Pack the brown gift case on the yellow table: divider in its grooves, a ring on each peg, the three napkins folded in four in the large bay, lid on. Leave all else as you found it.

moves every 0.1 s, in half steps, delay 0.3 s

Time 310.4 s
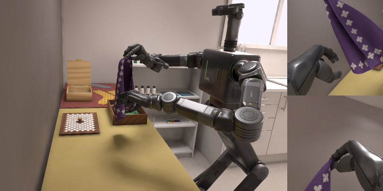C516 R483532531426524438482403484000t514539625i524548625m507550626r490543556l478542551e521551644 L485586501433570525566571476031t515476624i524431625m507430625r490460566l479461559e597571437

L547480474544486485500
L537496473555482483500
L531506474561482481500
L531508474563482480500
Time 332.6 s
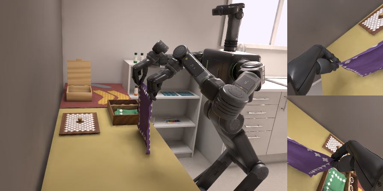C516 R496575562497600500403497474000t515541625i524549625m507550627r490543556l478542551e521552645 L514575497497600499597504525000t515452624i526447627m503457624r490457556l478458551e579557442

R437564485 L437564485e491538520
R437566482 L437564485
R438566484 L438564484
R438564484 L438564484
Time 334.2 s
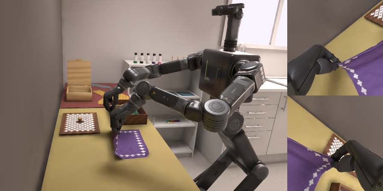C516 R462610554497600499403497474000t515541625i524549625m507550627r490543556l478542551e521566633 L480610488496600499597504525000t515452624i526447627m503457624r490457556l478458551e573571453

hold
hold
hold
hold
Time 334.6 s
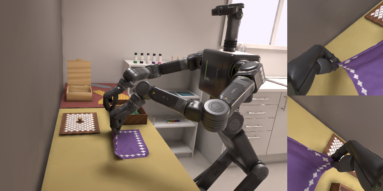C516 R462610554497600499403497474000t515541625i524549625m507550627r490543556l478542551e521566633 L479610488496600499597504525000t515452624i526447627m503457624r490457556l478458551e572571453

R525512510498504508500 L522514510496504509500
R550526521496508516500 L542532519495508519500
R574538530496510524500 L561546526493512527500e562538471
R577538530494510525500 L563546527494510529500
R577544526495508526500 L566550523494508529500
R571552520495504526500 L563554518495504526500
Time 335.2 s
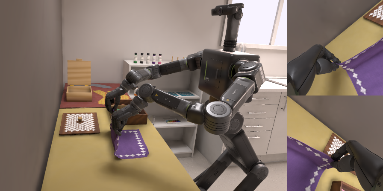C516 R468614556490599498403490478000t515541625i524549625m507550627r490543556l478542551e525571639 L484614490488599497597512522000t515452624i526447627m503457624r490457556l478458551e579575449

R569556514495502526500 L562554514497502525500
R567558513495500526500e542546523 L561554512496500524500
R568558512495500526500e544546518 L563554511496500524500
R567556513495500526500e543546513 L561552512496500524500
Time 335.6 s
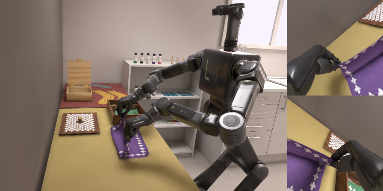C516 R482623561472596495406472483000t515540625i524549625m507550627r490543556l478542551e533581646 L495624494470595494594531517000t515452624i525447627m503457624r490457556l478458551e593584447

R566552511496500524500e543544509 L557548509496500521500
R557544509495500519500e536536506 L550538509497500518500
R535526507498500513500 L532522506497500511500
R514512503
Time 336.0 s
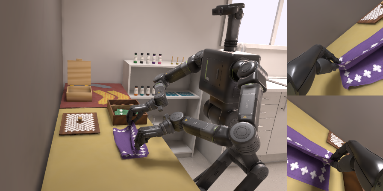C516 R494634563456589492412455484000t515540625i524549625m507550627r490543556l478542551e542590649 L507635496455589492587546516000t514452624i525447627m503457623r490457556l478458551e606592448

hold
L497500499500500500500
hold
L500498500
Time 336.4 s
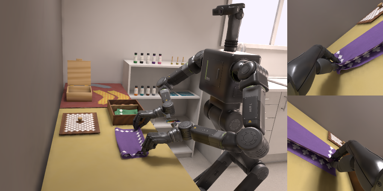C516 R500639564449586491416448485000t515540625i524549625m507550627r490543556l478542551e545592650 L512639497449586491584552515000t514452624i525447627m503457623r490457556l478458551e610594448

hold
hold
R498500501
hold
hold
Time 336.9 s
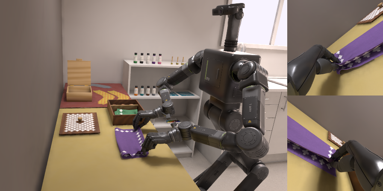C516 R500639564449586491416449485000t515540625i524549625m507550627r490543556l478542551e545592650 L512639497449586491584552515000t514452624i525447627m503457623r490457556l478458551e610594448

R500498500
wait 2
Rt502517493i497493497m498491494r500500501l500500501 Lt502486495i496512496m502503498r500500501l500500501
Rt501506497i499502500m499500497r500499502l501499503 Lt501499498i498503498m502494500r500501502l500500503
Rt500494499i499509500m499512499r500499505l501498507 Lt500513501i499492500m501485502r500501505l501502506
Rt500489500i501514500m500514499r500498505l500498505 Lt499518501i498489499m501481502r500502505l501502507
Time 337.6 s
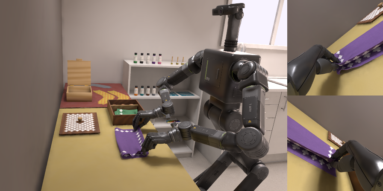C516 R500639564449586491416449485000t515540625i524549625m507550627r490543556l478542551e545592650 L512639497449586491584552515000t515453624i526447627m504457624r490457556l478458551e610594448

Rt500487501i500514500m500512500 Lt499520501i498490499m501480503
Rt500493501i500508500m500505500r500500502l500500502 Li499493498r500500502l500501503
Rt500498500i499502500r500500502 Lt500503499i500498499m501497500r500500502
Ri500499500r500500502l501500502 Li500501500r500500502
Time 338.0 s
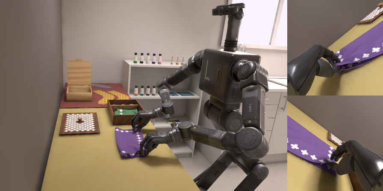C516 R500639564449586491416449485017t515531624i524563625m506564625r490541562l478539557e545592650 L512639497449586491584552515016t515468625i524437626m506438625r490459562l479460558e610594448

Rr500500502 Lt500499500m500501500r500500502
Rr500500502 Li500501500r500500502
hold
Rr500499501 Lr500501501
Rr500499501
R501494502t500497500i500503500m500503500 L501494502t500503500i500496500m500497500
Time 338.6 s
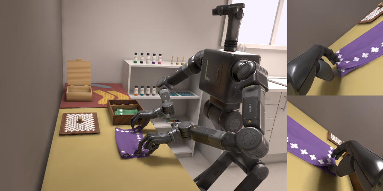C516 R500639564449586491416449485020t515529624i524564625m506565625r490541566l479539559e545592650 L512639497449586491584552515020t515471624i524436625m506435625r490460566l478461559e610594448

R505468501t500491500i500509500m500508500 L505466501t500509500i500491500m500491500
R508436502500498500500t500489500i500511500m500511500 L509436504500502500500t500512500i500489500m500489500e494474478
R504418495503492498500 L507418507498510497500
R493420485507480496500i500504500e470454516 L500422516496520493500
R480448468511462491500t500498500e463442516 L493448527490538487500
R472478454518446487500 L489476540487554482500
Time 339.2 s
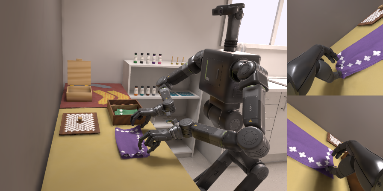C516 R500631564449586491416449484039t515520624i524574625m506574625r490540566l479539559e543589652 L513631498449586491584552514040t515480624i524426625m506426625r490460566l478461559e609590445

R468496447521436485500 L486494546485564479500
R466498444521432485500 L484498547486566478500
R466498444520432483500e447420483 L485498549486566478500
R466498444520434483500e441410466 L487496548486566478500e420410492
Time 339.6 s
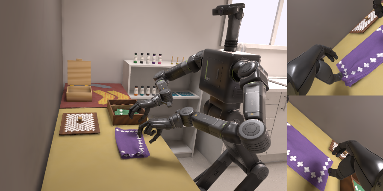C516 R497623557458590487421457457044t515518624i524576625m506576625r490540566l479539559e535578653 L512623504456590498589543487044t515483624i524424625m506424625r490460566l478461559e603580439

R469496449518440484500e442404451 L488496545487562480500e413402504
R472496451518442487500e441394435 L488496542489558481500e411394515
R478496460513454490500e451398431 L491498536491546485500e420406523
R484494474507468493500e467418443 L495496522494530490500
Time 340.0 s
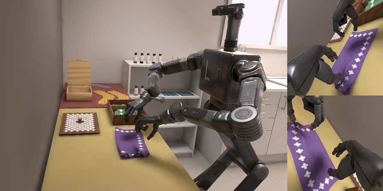C516 R491623546475596485445473421044t515517624i524576625m506576625r490540566l479539559e525562647 L510623514471595505579527445044t515483624i524424625m506424625r490460566l478461559e589564438

R494496483506480494500e480436451 L499496514496520493500
R499498487504484495500e484440451 L501496513497516495500
R495498489505486497500 L500498512497516495500
R492498491505486497500e489446443 L497500511497514495500
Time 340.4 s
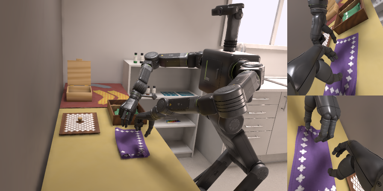C516 R487623539485598487468483407044t515517624i524576625m506576625r490540566l479539559e518545636 L508623519481598506563517424044t515483624i524424625m506424625r490460566l478461559e577549442

R490496487505486497500e493464455 L497498511497514495500e476486519
R491498485505486497500e497504476 L498498513497514495500e483502515
R493498485505484497500e499544498 L499498514496516493500e487512513
R491498477510472494500 L496496524492528491500e480530521
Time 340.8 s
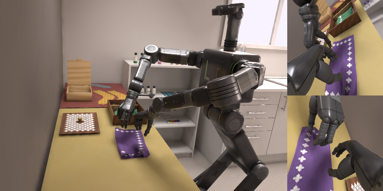C516 R486623537489599489477487403044t515517624i524576625m506576625r490540566l479539559e516535626 L507623521485599506555513418044t515483624i524424625m506424625r490460566l478461559e572543445

R482498467514460492500 L492498533490540487500e470542535
R479506459514454489500 L493506539491546485500
R482528462511458491500 L493528535492542486500
R489552471509466492500 L497550525494534490500
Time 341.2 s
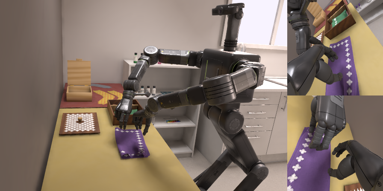C516 R483623533493600494491493401044t515517624i524576625m506576625r490540566l479539559e515546623 L507623525491600504543507410044t515483624i524424625m506424625r490460566l478461559e568548449

R496564486 L499564514
R501556497 L503556505
R502534503 L503534501
hold
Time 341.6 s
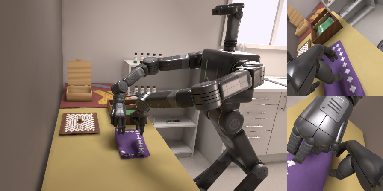C516 R480630526501600500517500401044t515517624i524576625m506576625r490540566l479539559e517558607 L505630530500600500518500402044t515483624i524424625m506424625r490460566l478461559e562557459

hold
hold
R502510503 L502510503
R504520507 L503522505500502500500
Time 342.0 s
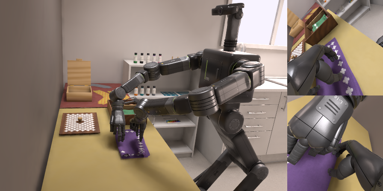C516 R480636526500600500517500402044t515517624i524576625m506576625r490540566l479539559e518562606 L506636531500600500518500402044t515483624i524424625m506424625r490460566l478461559e562560460

R505528509 L506530506e496514512
R503524505 L502526503
R504516502
L503506501
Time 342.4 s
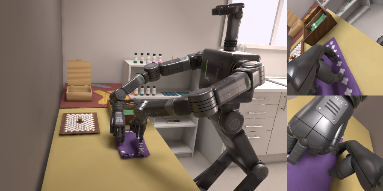C516 R481639527500600501517501402044t515517624i524576625m506576625r490540566l479539559e519564606 L506640531500600500517500401044t515483624i524424625m506424625r490460566l478461559e562562461

hold
Ri500501500 Li500498500
hold
Rt500505500i500496500m500496500 Lt500494500i500504500m500504500
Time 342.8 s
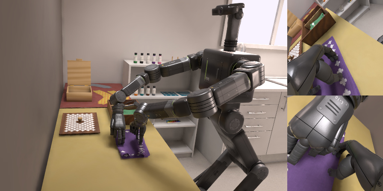C516 R481641527500600500517500402044t515517624i524576625m506576625r490540566l479539559e520565605 L506641532500600500517500401044t515483624i524425625m506424625r490460566l478461559e561563462

Lt500495500
Ri500496500m500496500 Lt500495500m500504500
Rt500504500i500496500m500496500 Lt500496500i500504500m500504500
Rt501504500i500496500m500496500 Lm500504500
Rt501504500i500496500m500496500 Lt500496500i500503500m500504500
Rt500505500i500496500m500496500 Lt501496500i500503500m500504500
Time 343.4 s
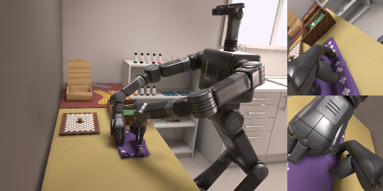C516 R481641527500600500517500402036t514521624i524572625m506572625r490540566l479539559e520565605 L506641532500600500517500401036t515479624i524428625m506428625r490460566l478461559e561563462

Ri500496500m500496500 Lt501496500m500504500
Rt500505500i500496500m500496500 Lt500496500i500503500m500504500
Rt500505500i500496500m500496500 Lt500496500m500504500
Rt500505500i500496500m500496500 Lt500496500i500503501m500504500
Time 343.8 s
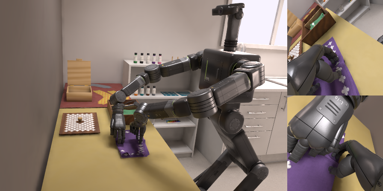C516 R481641527500600500517500402027t515525624i524567625m506567625r490540566l479539559e520565605 L506641532500600500517500401028t515475624i524432625m506433625r490460566l478461559e561563462

Rt500505500i500496500m500496500 Lt500496500i500503501m500504500
Rt500505500i500496500m500496500 Lt500496500i500504500m500505500
Rt500505500i500496500m500496500 Lt500496500i500505500m500505500
Rt500506500i500495500m500495500 Lt500496500i500505500m500505500
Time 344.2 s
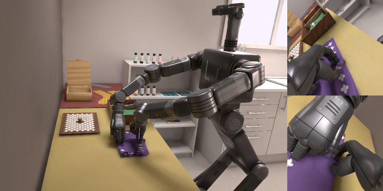C516 R481641527500600501517500402017t515530625i524562625m506562625r490540566l479539559e520565605 L506641532500600500517500401019t515470624i524434625m506438625r490460566l478461559e561563462

Rt500506500i500495500m500495500 Lt500496500i500505500m500505500
Rt501507499i500495500m500495500 Lt500496500i500505500m500505500
Rt501507499i500494500m500495500 Lt500495500i500505500m500505500
Rt501507499i500494499m500495500 Lt500495500i500505500m500505500
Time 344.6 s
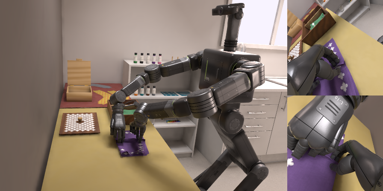C516 R481641527500600501517500402008t514534625i524557626m506556625r490540566l479539559e520565605 L506641532500600500517500401009t515466624i524440625m506444625r490460566l478461559e561563462

Rt500505500i499493499m500494500 Lt500494500i500506500m500506500
Rt501506499i499496499m500498499 Lt500495499i500506499m500501499
R502506503t501514496i498492498m499494497r500500498l500500499 L503506498t500497499i500506499
Rt502521492i497489496m499491495r500500497l500500497 Lt501491497i499502499m499504498
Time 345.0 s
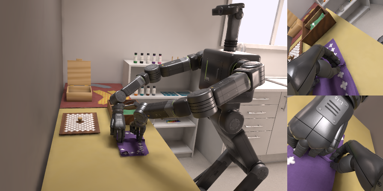C516 R481641527500600500517500402001t515537625i525553626m507552626r490540566l479539559e520565605 L506641532500600500517500401002t515464625i524446626m507448626r490460566l478461559e561563462

Rt502523491i496488495m499490494r500500497l501500497 Lt501485495i498505498m499508497r500500498l501500498
Rm498489495r500500497 Lt502479493i497507497m499511496r500500497
Rr500500497l501501498 Lt503478492i497508497m499511495r500500497l501499497
Rr500500497l500500498 Lr500500497
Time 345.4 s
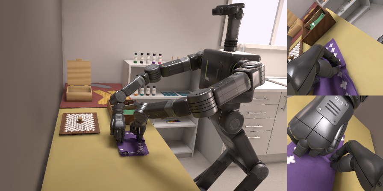C516 R481641527500600500517500402000t514536626i525550626m507551626r490540564l479539557e520565605 L506641532500600500517500401000t514463625i524449626m506449626r490460566l478461559e561563462

Rr500500497l500500498 Lr500500497l501500498
R500488504r500500497l500500498 L504490500r500500497l500500498
R499458505l500501498e487466517 L503460498r500500497l500500498
R498422504t504525491r500501498l500501498 L502426499l500500498
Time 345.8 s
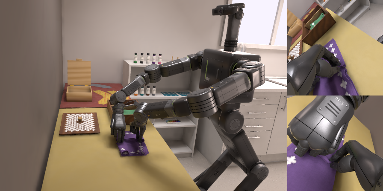C516 R481641526500600500517500402000t513536626i524549625m504550626r490540560l479540555e520565605 L506641532500600500517500401000t514462625i523449626m506449626r490460562l479460556e561562462

R501396502 L503398501r500499497l500499498
R504388502l500501499 L505390501l500499498e498436482
R503386501r499501499 L504388502e501432483
R503388501l500501499 L503390501r499499499l500499499
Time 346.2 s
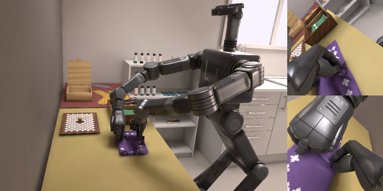C516 R480632527500600501517501402000t513535626i524548625m504550626r490541557l479541552e517556609 L505632531500600500517500401000t514461625i523449626m506450626r490460559l479460553e561556458

R503392501r500501499e495434510 L503392501
R511398498500498500500r500502499 L509400499500498500500r500498499l500499499
R525414492500496500500 L523412495
R549440484500494500500 L545436489500494500500
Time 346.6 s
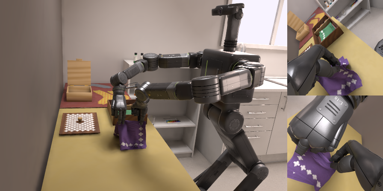C516 R481610527500600500517500401000t513535626i524548625m504550626r490542556l478542551e515544614 L506611531500600500517500401000t514461625i523449626m506450626r490459557l478459552e562543455

R570462473500492500500 L568460482500492500500e542466458
R582480469500490500500 L582482478500490500500
R578492471500490500500 L580492477502492499500
R558498481 L559498485501494497500
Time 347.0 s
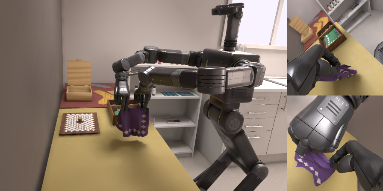C516 R487595525500600500520500402000t513535626i524548625m504550626r490543556l478542551e515535615 L511595530499600500520500402000t514461625i523449626m506450626r490457556l478458551e568535449

R530498491 L529500494
R509498499499498498500
hold
L502498503
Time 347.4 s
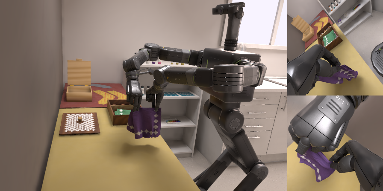C516 R500594520499600501525501403000t513535626i524548625m504550626r490543556l478542551e515533615 L525594526500600500525500403000t514461625i523449626m506450626r490457556l478458551e576533442

R501498502
hold
B501499500
L501498502 B501494500
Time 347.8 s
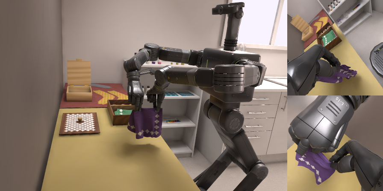C516 R500594520500600500526500403000t513535626i524548625m504550626r490543556l478542551e515533615 L525594526500600500525500403000t514461625i523449626m506450626r490457556l478458551e576533442

B501483500
B501469500
B502456500
B503446500
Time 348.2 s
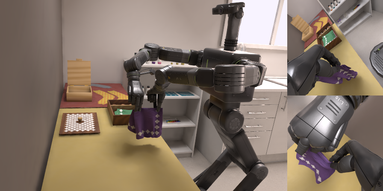C516 R500594520500600501526500403000t513535626i524548625m504550626r490543556l478542551e514533617 L525594526500600500525500403000t514461625i523449626m506450626r490457556l478458551e575533445

B504439500
B504437500
B503438500
B503442501
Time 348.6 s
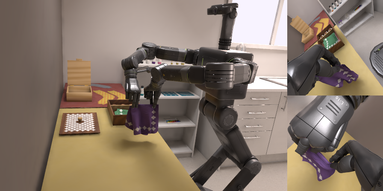C516 R494594539500600500526500403000t513535626i524548625m504550626r490543556l478542551e508533638 L519594545500600500525500403000t514461625i523449626m506450626r490457556l478458551e567533465

B503449501
B502458500
B501469500
B501483500
